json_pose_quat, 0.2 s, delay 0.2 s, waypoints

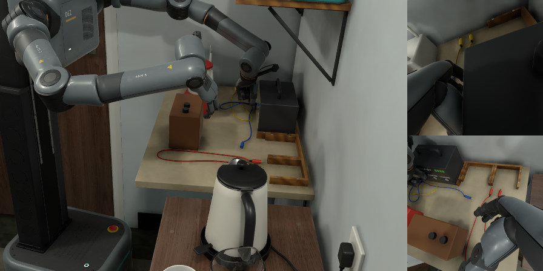R 565 -137 232, -57 49 -66, 81 23 -53, 96, tips 17 -13 122, 29 106 123, 6 107 124, -18 107 121. L 668 284 39, 21 -5 -98, 52 -84 16, 1, tips 15 -34 107, 25 -57 110, 6 -45 64, -14 -43 56. Base. Camera 930 -1371 798, -23 85 -48, 96 28 5
{"right": {"position": [0.565, -0.137, 0.232], "rotation": [0.412, -0.621, -0.666, 0.016], "gripper": 0.096, "thumb": [0.017, -0.013, 0.122], "index": [0.029, 0.106, 0.123], "middle": [0.006, 0.107, 0.124], "ring": [-0.018, 0.107, 0.121]}, "left": {"position": [0.668, 0.284, 0.039], "rotation": [0.055, 0.954, 0.280, 0.094], "gripper": 0.001, "thumb": [0.015, -0.034, 0.107], "index": [0.025, -0.057, 0.110], "middle": [0.006, -0.045, 0.064], "ring": [-0.014, -0.043, 0.056]}, "base": [0.000, 0.000, 0.000]}

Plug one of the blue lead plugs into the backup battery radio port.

{"right": {"index": [0.029, 0.106, 0.124], "middle": [0.006, 0.107, 0.125], "ring": [-0.018, 0.107, 0.122]}, "left": {"position": [0.658, 0.280, 0.050], "rotation": [0.053, 0.953, 0.283, 0.094], "gripper": 0.014, "thumb": [0.017, -0.027, 0.107], "index": [0.026, -0.068, 0.109], "middle": [0.006, -0.045, 0.070], "ring": [-0.014, -0.039, 0.063]}, "base": [0.000, 0.000, 0.001]}
